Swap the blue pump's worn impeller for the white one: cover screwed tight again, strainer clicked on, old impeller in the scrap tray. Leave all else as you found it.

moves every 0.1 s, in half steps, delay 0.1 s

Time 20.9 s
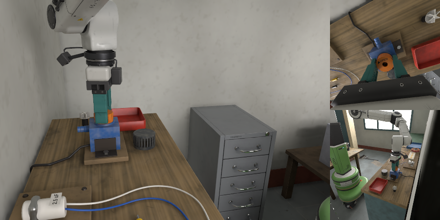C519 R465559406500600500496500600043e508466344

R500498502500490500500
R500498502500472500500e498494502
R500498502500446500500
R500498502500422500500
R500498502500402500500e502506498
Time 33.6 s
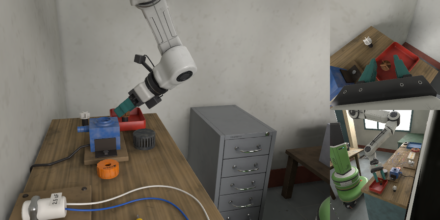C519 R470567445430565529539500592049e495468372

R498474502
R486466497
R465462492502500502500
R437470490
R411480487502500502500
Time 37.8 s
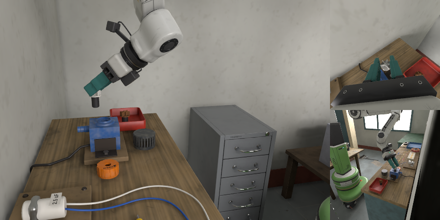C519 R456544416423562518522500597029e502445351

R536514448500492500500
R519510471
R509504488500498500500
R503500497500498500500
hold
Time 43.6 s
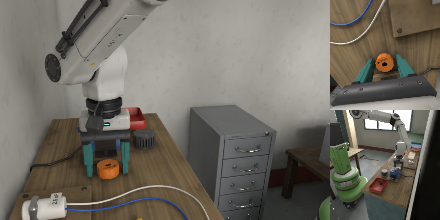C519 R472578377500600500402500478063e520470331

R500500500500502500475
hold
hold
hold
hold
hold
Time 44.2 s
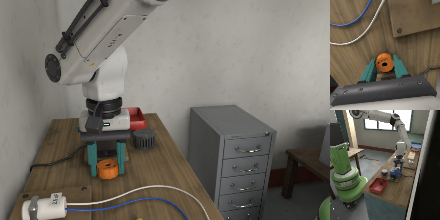C519 R472578377500600500402500479043e520470331

hold
R502498500500500500493
R500492500500500500504
R500480500
R500464502500492500500
R499448504500482500500
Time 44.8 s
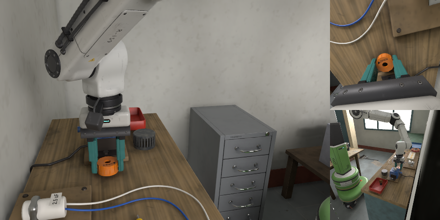C519 R472576377500600500402500479043e520469330

R498438510500464500500e499460494
R497436516500444498500e494456499
R493436523500428498500
R491442531500420500500
R489448541500414500500e483472515
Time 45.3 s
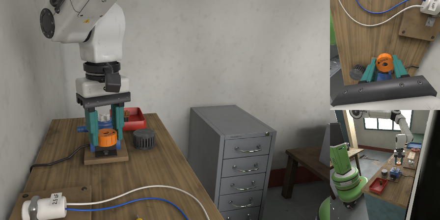C519 R471560381500600500422500437043e520459329

R487458550500412500500e475478523
R486468556500412500500e466486534
R485480560500412500500e466494536
R482490564500418500500
R482502564500426500500
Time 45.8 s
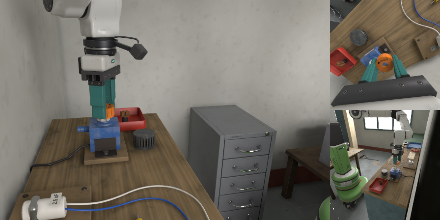C519 R468551395500600500490500401043e513454336

R486510554502440500500e469512540
R489514541502460500500e477508532
R493510523500478500500e485508521
R498506510e494508509
R500500502500498502500
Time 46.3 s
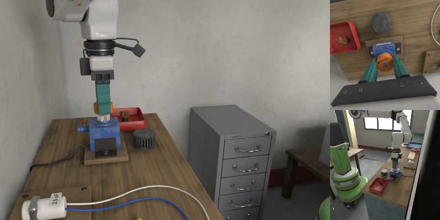C519 R465554406501600500529500404043e506457345

hold
hold
R500512498
R500524498
R502526498
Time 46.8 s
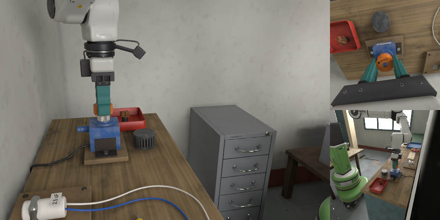C519 R465556406500600500529500404043e506458345

R500520500
hold
R500504500
hold
hold
R500502500500516500500
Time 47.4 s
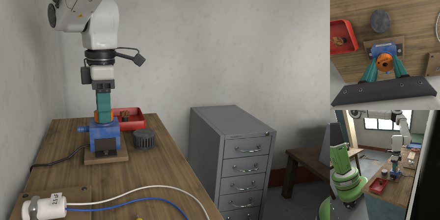C519 R465559406500600500529500404043e506461346

R500502500500538500500
R502502500500562500500e500498500
R502502500500582500500
R502502500500600500500e497498503
R502502500500610498500
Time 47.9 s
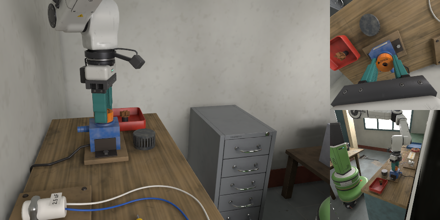C519 R465559406500600500489500401043e506461346

R502502500500614498500e500500500
R502502500500616500500
R502502500500616500500e497496503
R502502500500616498500
R502502500500616500500e497498503
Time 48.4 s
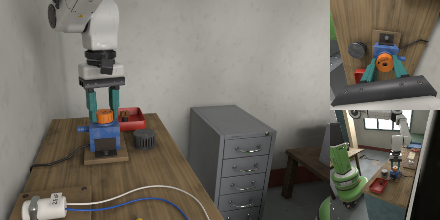C519 R465559405500600500410500457043e506460346

R502502500500614500500
R502502500498614500500
R502502500500614500500e500498500
R502502500500606500500
R502502500498596500500
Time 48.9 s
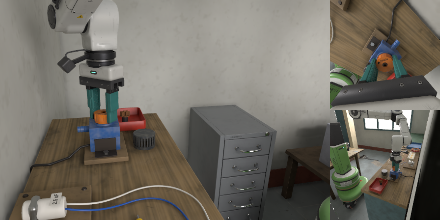C519 R465559405500600500417499556043e506460346

R502502500500578500500e500500500
R502502500500564500500
R502502500498552500500
R502502500498544500500
R502502500500534500500
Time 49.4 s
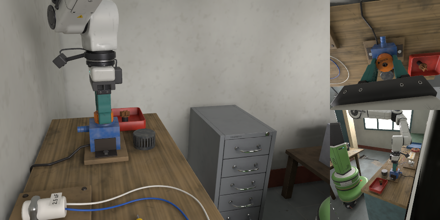C519 R465559406500600500470500596043e505460346

R500502498500530500500
R500500500500526500500e497496503
R500500500500522500500
R502500500500514500500
hold
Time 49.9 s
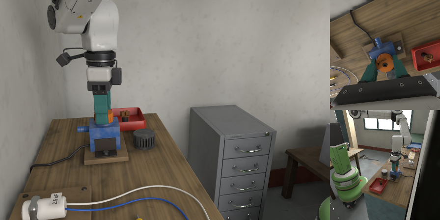C519 R465560406500600500493500600044e505460346

hold
R500500500500504500533
hold
hold
hold
hold
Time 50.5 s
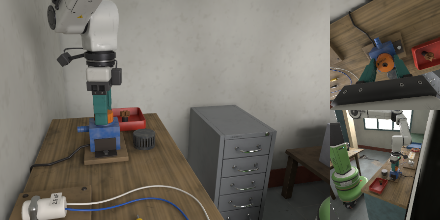C519 R465560406500600500496500600054e505460346

hold
hold
hold
R502492500
R502480500
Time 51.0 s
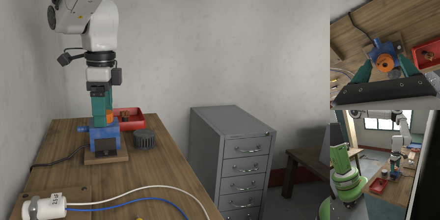C519 R465560406500600500496500600077e505460346

R502470500
R506468501
R518474504501500506500
R531484507501502515500e510468484
R539494508501504523500
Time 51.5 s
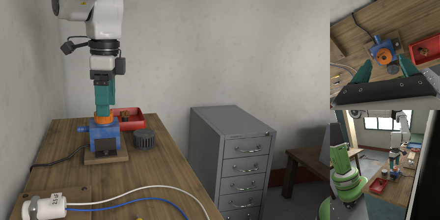C519 R468553406497600501496499600077e506456344

R541500511501506531500
R541506509500506537500
R539508510502506539500
R536510512501506541500
R535514510501506541500
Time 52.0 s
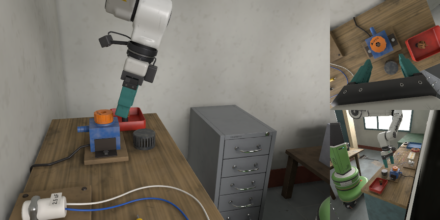C519 R478554408467594503502498600077e509451340

R533516509501506541500
R531518509499506543500
R528522510499506541500
R527528510498504536500
R521528507498502528500
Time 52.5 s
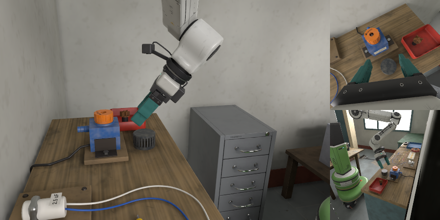C519 R486559411436576507509498600077e514467337

R517526506498502520500
R512520503499502512500
hold
hold
hold
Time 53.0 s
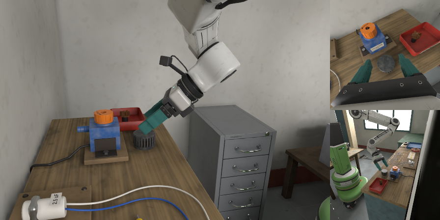C519 R489564412426567508510500599077e517480337

R498512500
R494524501
R489538502
R486544499
R490540500
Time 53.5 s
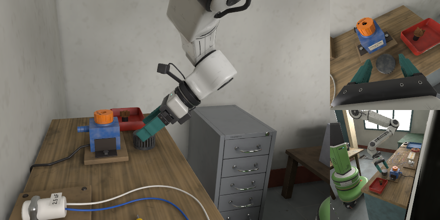C519 R488570412426567507510500600077e517483339

R496530501
R500516500
R500506500
hold
hold
hold
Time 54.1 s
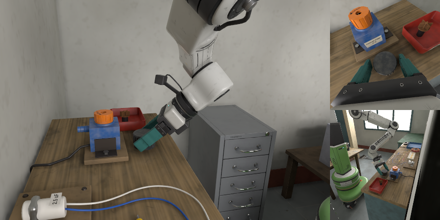C519 R487576412427567507510500599077e517486340

hold
R500498500500500500470
hold
hold
hold
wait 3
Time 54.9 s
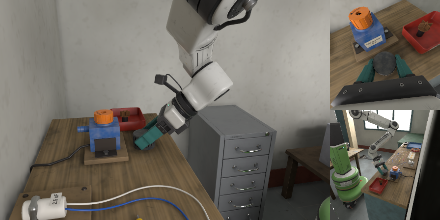C519 R487576412427567507510500600057e517486340

hold
R500498500
R500486500
R498470500
R496446499500498500500e497468487
R494424499500496500500e495456485
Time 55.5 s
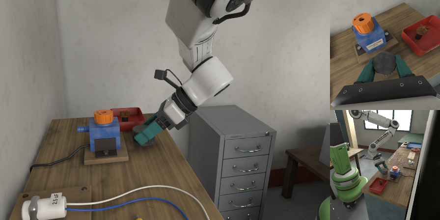C519 R486571412427567507510500600057e517484339

R482404496500492500500e491442486
R467398491498490500500e488432487
R444410484500490500500e490426490
R425430480500488500500e492434490
R417468478500488500500e492460500
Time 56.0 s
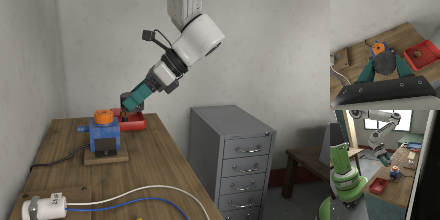C519 R477548409426568502502500600057e515469336

R423502479500490500500
R444520484
R469522491500498500500
R488514497500498500500
hold
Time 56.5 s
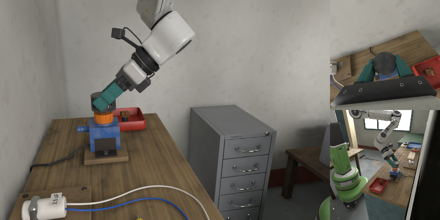C519 R463549406427568497496500600057e513464337

hold
hold
R500512500
R500524498
R500532500
R502532500
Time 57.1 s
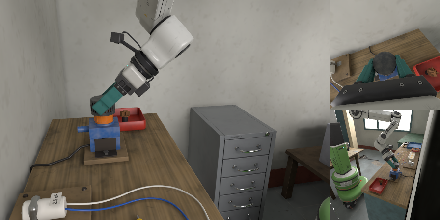C519 R462552405427568496496500600057e513467337

R502528500
R502522500
R500518500
R500522500500500500500
hold
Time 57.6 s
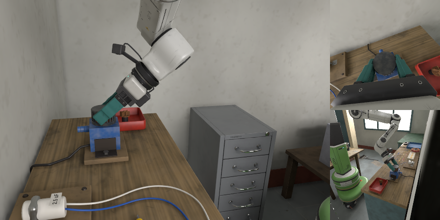C519 R462557405426567497496500600057e513471338

hold
R500514500
R500506500
R500500500
R500498500
R500496500
hold
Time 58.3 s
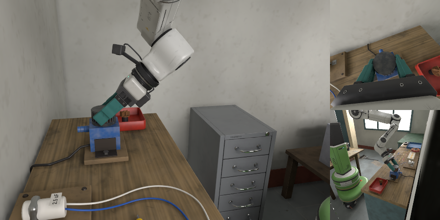C519 R463558405426567497496500600057e513471338

hold
R500500500500500500500
hold
hold
hold
R500500500500500500520
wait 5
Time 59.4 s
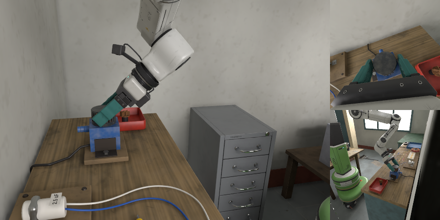C519 R462558405426567497496500600074e513471338

R504494501
R508480500
R518462500
R534442503
R550432505
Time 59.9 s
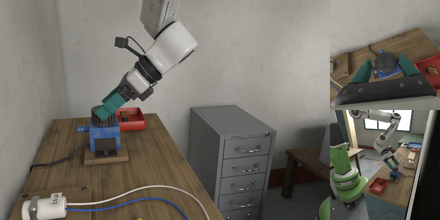C519 R465552405426567497496500600077e514469337

R561432503
R561444503
R549460502
R530478502
R514490501
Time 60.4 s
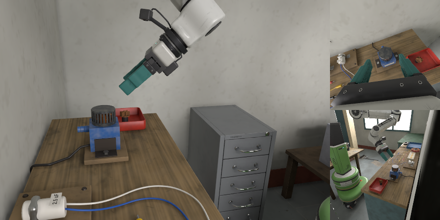C519 R479538406426567497496500600077e516461333

hold
hold
hold
hold
hold
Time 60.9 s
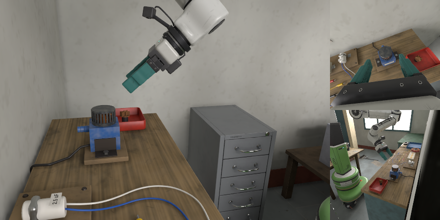C519 R480537406426567497496500600077e516461333

hold
hold
hold
hold
hold
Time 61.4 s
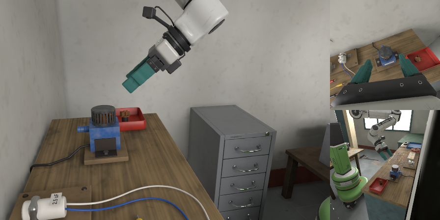C519 R480537406426567497496500600077e516461333

done
